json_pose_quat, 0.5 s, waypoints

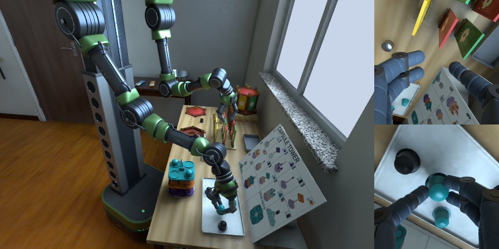R 690 -195 53, 0 -1 -100, -94 33 0, 18, tips 0 -17 146, 12 17 147, -12 18 147. L 521 217 202, 9 -9 -99, 67 74 -1, 30, tips 0 24 146, 12 -23 146, -12 -23 147. Base. Camera 809 -675 722, -44 73 -53, 85 53 3
{"right": {"position": [0.690, -0.195, 0.053], "rotation": [0.001, 0.578, -0.816, 0.003], "gripper": 0.018, "thumb": [0.000, -0.017, 0.146], "index": [0.012, 0.017, 0.147], "middle": [-0.012, 0.018, 0.147]}, "left": {"position": [0.521, 0.217, 0.202], "rotation": [0.057, 0.359, 0.931, -0.025], "gripper": 0.030, "thumb": [0.000, 0.024, 0.146], "index": [0.012, -0.023, 0.146], "middle": [-0.012, -0.023, 0.147]}, "base": [0.000, 0.000, 0.000]}

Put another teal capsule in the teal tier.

{"right": {"position": [0.532, -0.230, 0.174], "rotation": [0.002, 0.566, -0.824, 0.000], "gripper": 0.004, "thumb": [0.000, -0.011, 0.144], "index": [0.012, 0.012, 0.145], "middle": [-0.012, 0.014, 0.146]}, "left": {"position": [0.521, 0.217, 0.203]}}
